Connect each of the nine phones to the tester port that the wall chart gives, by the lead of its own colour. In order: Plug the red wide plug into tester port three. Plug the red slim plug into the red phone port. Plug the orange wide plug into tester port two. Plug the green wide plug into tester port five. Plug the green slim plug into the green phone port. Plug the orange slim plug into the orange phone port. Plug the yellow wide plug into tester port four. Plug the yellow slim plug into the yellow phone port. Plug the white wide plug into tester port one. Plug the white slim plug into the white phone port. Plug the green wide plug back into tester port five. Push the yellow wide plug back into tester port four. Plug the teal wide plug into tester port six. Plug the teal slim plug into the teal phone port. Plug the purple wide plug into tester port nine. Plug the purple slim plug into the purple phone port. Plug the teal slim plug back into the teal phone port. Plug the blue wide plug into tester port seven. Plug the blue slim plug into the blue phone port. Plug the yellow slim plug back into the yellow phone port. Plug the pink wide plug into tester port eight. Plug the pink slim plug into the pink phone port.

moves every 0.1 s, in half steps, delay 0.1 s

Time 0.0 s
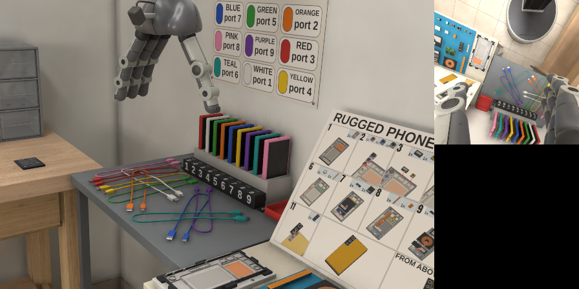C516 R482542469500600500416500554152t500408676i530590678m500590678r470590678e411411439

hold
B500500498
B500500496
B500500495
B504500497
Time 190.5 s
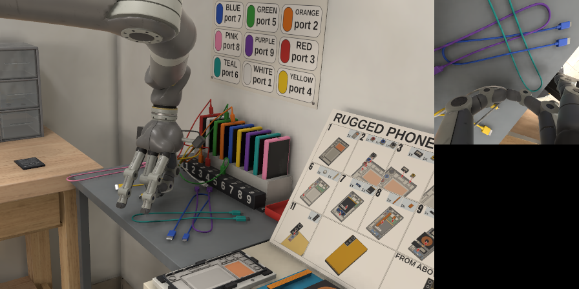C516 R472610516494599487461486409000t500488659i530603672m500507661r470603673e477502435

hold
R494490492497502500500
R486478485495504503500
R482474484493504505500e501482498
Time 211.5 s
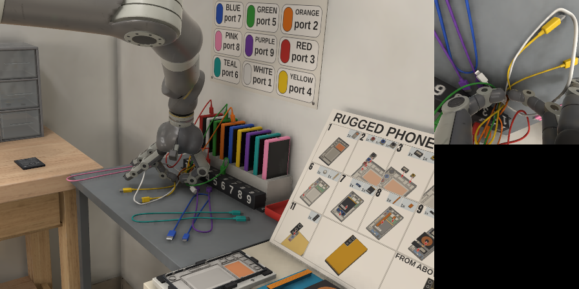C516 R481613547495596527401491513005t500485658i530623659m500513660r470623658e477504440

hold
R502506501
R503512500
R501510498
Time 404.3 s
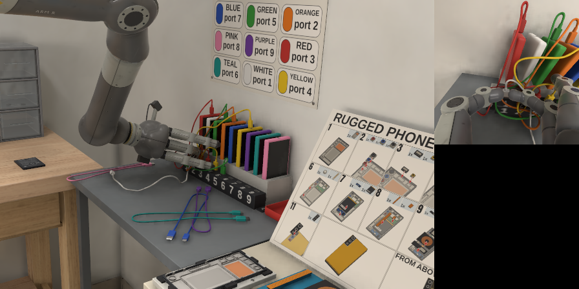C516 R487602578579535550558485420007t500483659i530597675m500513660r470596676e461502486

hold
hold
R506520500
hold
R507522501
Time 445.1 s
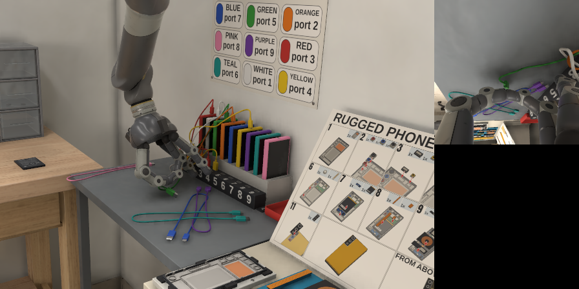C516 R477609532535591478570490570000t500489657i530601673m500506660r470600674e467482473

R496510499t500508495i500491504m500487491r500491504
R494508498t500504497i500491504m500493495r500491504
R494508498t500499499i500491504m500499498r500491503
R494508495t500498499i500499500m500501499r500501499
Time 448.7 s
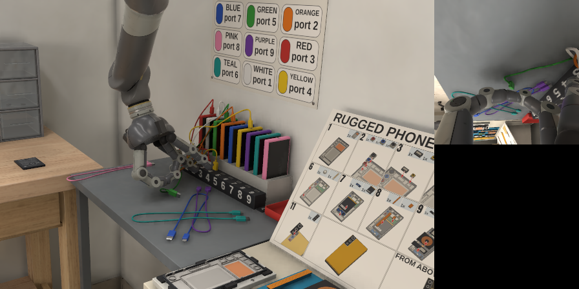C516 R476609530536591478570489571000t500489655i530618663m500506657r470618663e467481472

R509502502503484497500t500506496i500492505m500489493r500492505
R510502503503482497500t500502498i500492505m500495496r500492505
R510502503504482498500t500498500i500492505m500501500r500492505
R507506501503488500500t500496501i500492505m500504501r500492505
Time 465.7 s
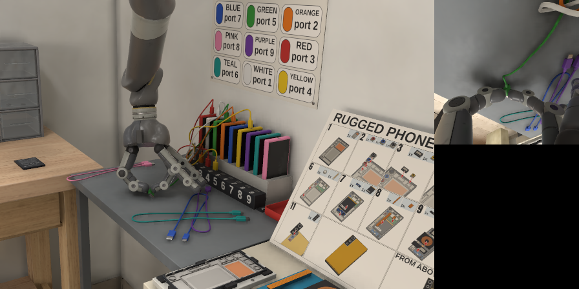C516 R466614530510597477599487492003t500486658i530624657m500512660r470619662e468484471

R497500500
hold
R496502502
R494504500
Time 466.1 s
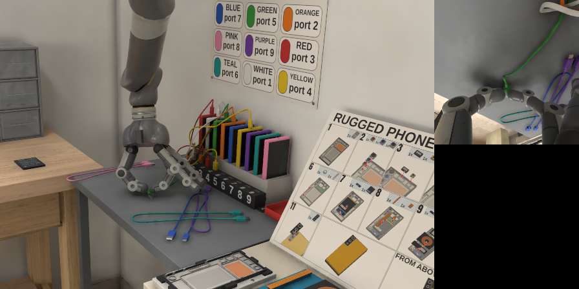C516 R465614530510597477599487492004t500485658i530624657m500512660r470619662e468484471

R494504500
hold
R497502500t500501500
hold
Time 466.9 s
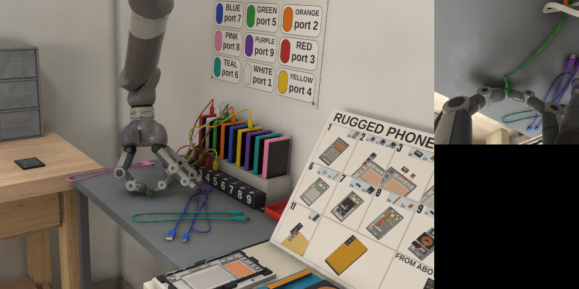C516 R464613531510597477599487492006t500485658i530624657m500514660r470619662e468483472

R512480505
R516482509
R518484510
R510490506
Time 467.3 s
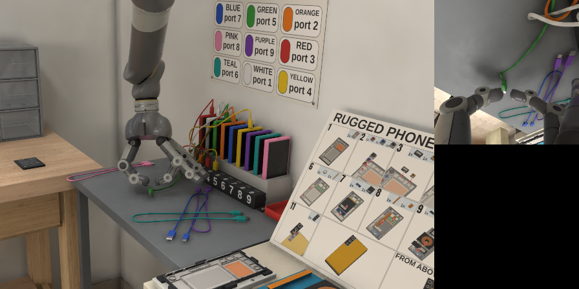C516 R467609532510597477599487492012t500481658i530624657m500517660r470619662e468481471

hold
hold
hold
hold
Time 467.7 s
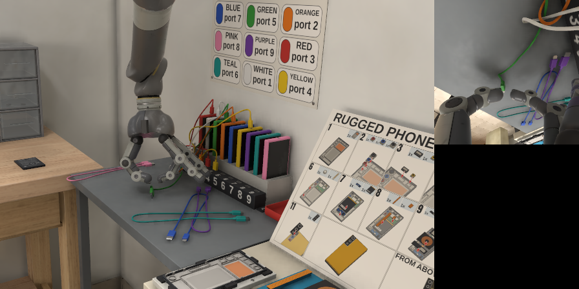C516 R468608532510597477599488492012t500481658i530624657m500517660r470619662e468481471

hold
hold
hold
hold
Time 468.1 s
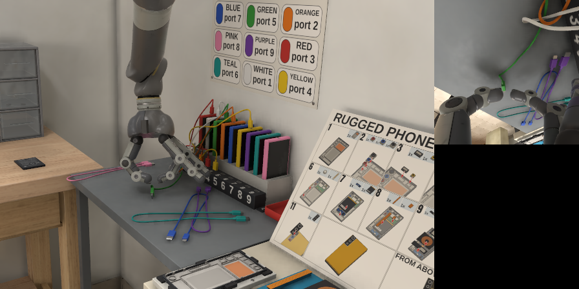C516 R468609532510597477599487492012t500481658i530624657m500517660r470619662e468481471

hold
hold
hold
hold
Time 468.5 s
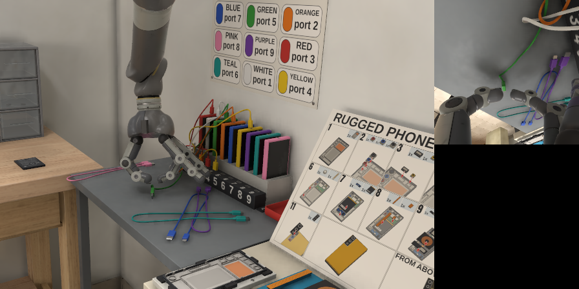C516 R468609532510597477599487492012t500481658i530624657m500517660r470619662e468481471

hold
hold
hold
hold
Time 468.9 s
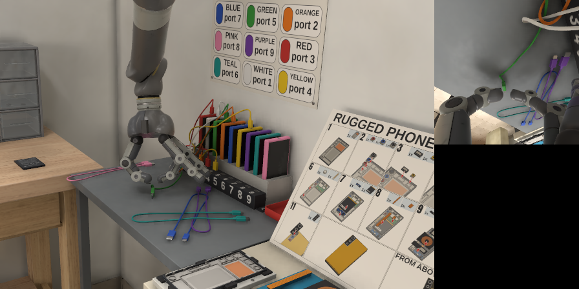C516 R468609532510597477599487492012t500481658i530624657m500517660r470619662e468481471

R507504495500494500500t500504500m500496500
R512508492500488500500t500503499i500499501m500498499
R511508491500490500500t500504498i500495504m500495497r500503497
R507508495500494500500t500501500i500501500m500499500r500506495
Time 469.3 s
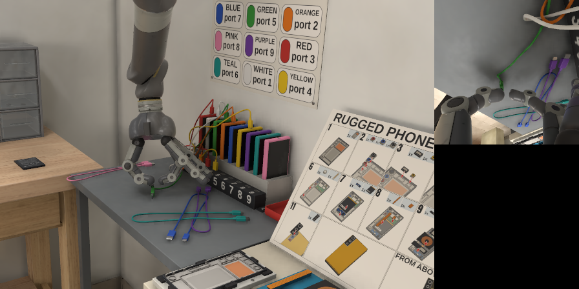C516 R470610531511597477599488497007t500484658i530624657m500515660r470619662e468481470

R501510498t500502499i500499501m500497499r500505496
R500510500t500503498i500494505m500495498r500500499
R500510500t500499500i500501499m500500501r500503497
R500508500t500501500i500499501m500498500r500501499e503512497
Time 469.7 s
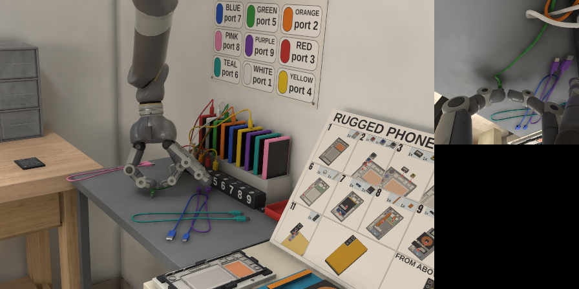C516 R470612531512597477599488499001t500486656i530620661m500510658r470620661e469483470

R500506500t500499501i500504496m500501501r500504497
Rt500502500i500499501m500497499r500498502
Rt500499502i500503498m500502502r500501499
Rm500502501
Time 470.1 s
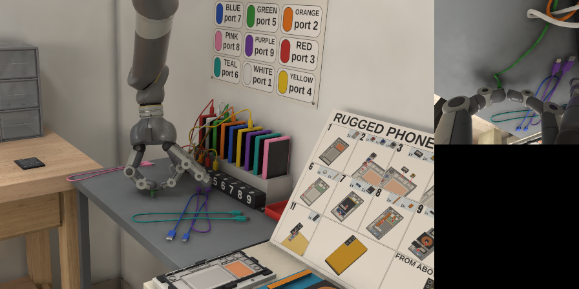C516 R470613531512597477599488499000t500487656i530622659m500510658r470622659e469484470

hold
Rt500498502
R498502499t500498502r500501499
R496502499
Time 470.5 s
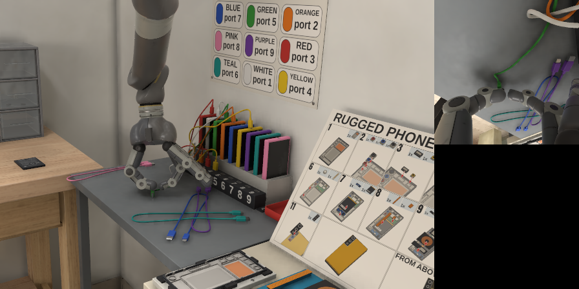C516 R470613531512597477599488499002t500486657i530625657m500512660r470624657e469484470

R490502499
R487502500t500498503
R490504499
R490504499
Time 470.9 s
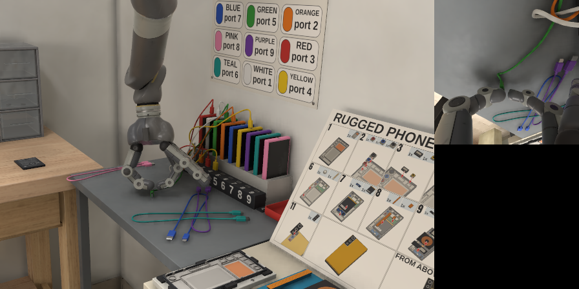C516 R468612531512597477599487499002t500486657i530625657m500512660r470625657e469484470

R490504499t500497503
hold
Rt500496503
hold
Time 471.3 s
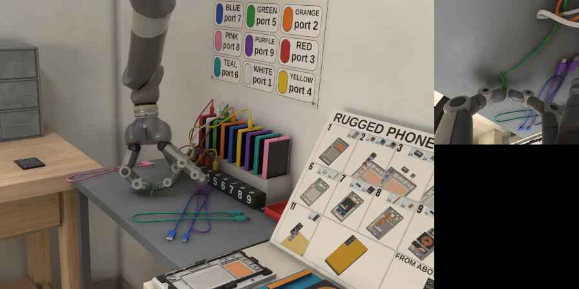C516 R467613531512597477599487499002t500487657i530625657m500512660r470625657e468483470

Rt500495503
R500500500
hold
hold
hold
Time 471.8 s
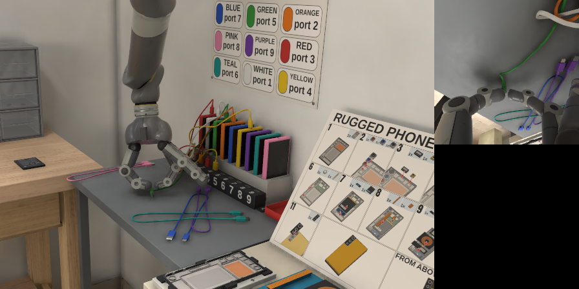C516 R467612531512597477599487499004t500485658i530625657m500512660r470625657e468483470

Rt500492502m500504500
hold
Rt500492501
Rt500494501
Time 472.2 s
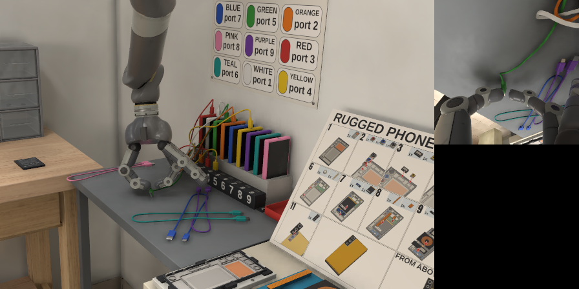C516 R467612531512597477599488499010t500481659i530625657m500515660r470625657e468483470

hold
R496504499t500499500m500501500
R490506497t500503499
R487504497t500504499
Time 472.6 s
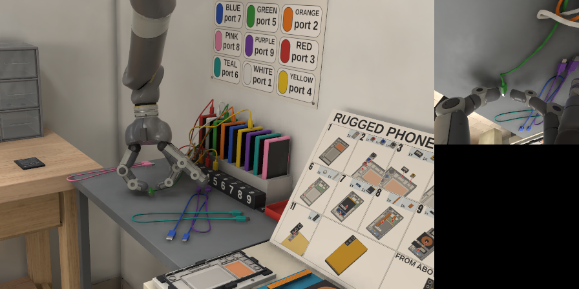C516 R467613531512597477599488499017t500476659i530625657m500516660r470625657e468484471

R489500498t500504499
R490500499
R490500499
R490500499
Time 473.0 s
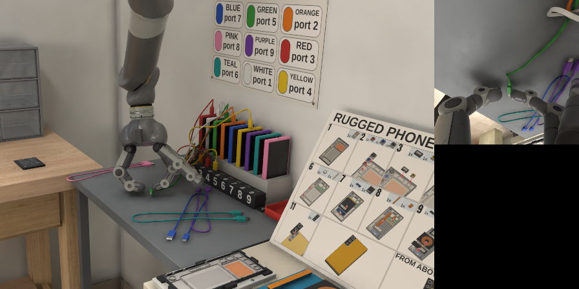C516 R464613530512597477599487499014t500480658i530625657m500517660r470625657e468483471

R490500499
R490500499
R492500501
R493502502
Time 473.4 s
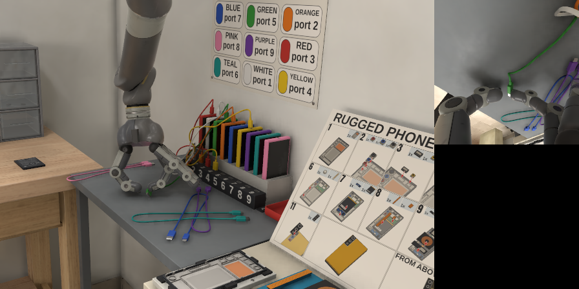C516 R462614530512597477599487499013t500480658i530625657m500517660r470625657e468483472

R494504500
R496506499
R496506499
Rm500500501
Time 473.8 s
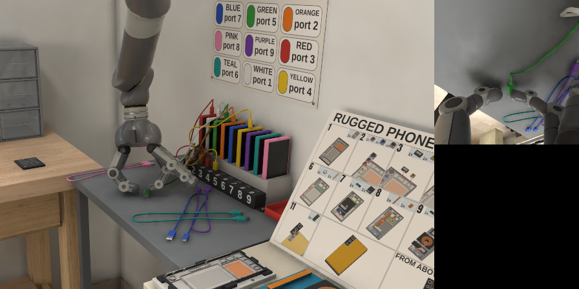C516 R461614530512597477599487499013t500480658i530625657m500517660r470625657e467483472

hold
hold
hold
R502500504
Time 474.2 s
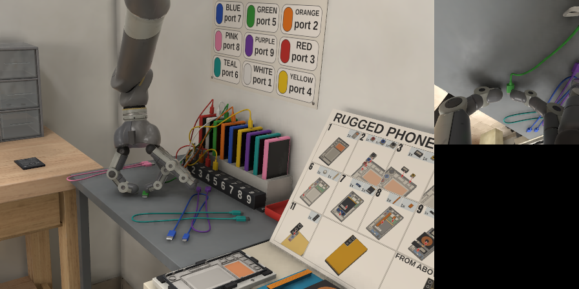C516 R461615530512597477599488499012t500480658i530625657m500516660r470625657e467483473

R502500507t500502499i500499501m500497499r500498502
R502500507t500504498i500496504m500494497r500493506
R502500507t500506497i500492506m500492496r500493506
R502500507i500492507m500493497r500492506
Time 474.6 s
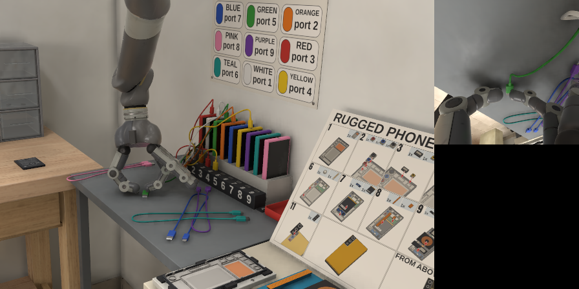C516 R461615531512597477599488499008t500482657i530624658m500514659r470623659e467484473

R500500506t500499502i500504496m500504503r500505495
R500500503t500498502r500507494
Ri500505496
Ri500505496m500504502
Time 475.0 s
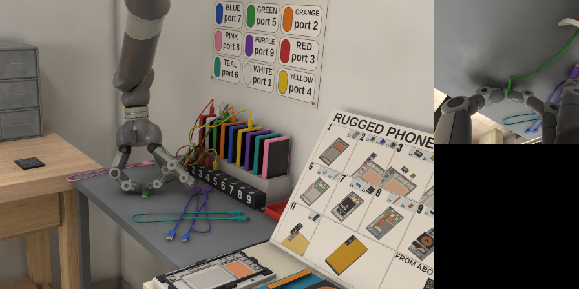C516 R461615533512597477599488499005t500484657i530620661m500512659r470622659e467484474

hold
Rm500503501
hold
Rm500502501
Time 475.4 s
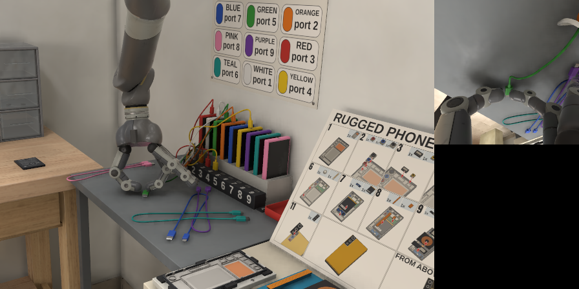C516 R461614533512597477599487499008t500484658i530623658m500515660r470625657e467484474

hold
Ri500502498
hold
R502502501
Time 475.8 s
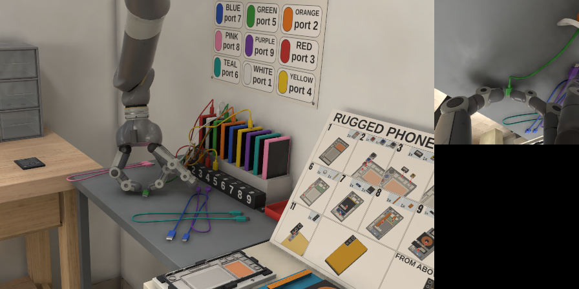C516 R461614533512597477599487499009t500483658i530623658m500516660r470625657e467484474

R502502504m500500501
R502500504
R503500505
R503500505
